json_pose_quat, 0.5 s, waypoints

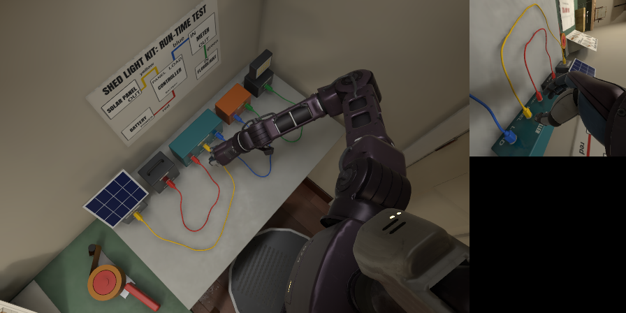R 417 -258 114, 53 -28 -80, 29 95 -14, 36, tips 12 15 105, 20 64 106, 6 64 105, -8 34 55, -18 33 50. Base. Camera 227 45 1075, 14 -30 -94, -91 -41 0
{"arm": {"position": [0.417, -0.258, 0.114], "rotation": [0.296, 0.120, 0.941, -0.110], "gripper": 0.036, "thumb": [0.012, 0.015, 0.105], "index": [0.020, 0.064, 0.106], "middle": [0.006, 0.064, 0.105], "ring": [-0.008, 0.034, 0.055], "little": [-0.018, 0.033, 0.050]}, "base": [0.000, 0.000, 0.000]}

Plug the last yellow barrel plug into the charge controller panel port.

{"arm": {"position": [0.335, -0.234, 0.134], "rotation": [0.299, 0.144, 0.942, -0.052], "gripper": 0.039, "thumb": [0.012, 0.013, 0.105], "index": [0.020, 0.065, 0.106], "middle": [0.006, 0.066, 0.105]}}
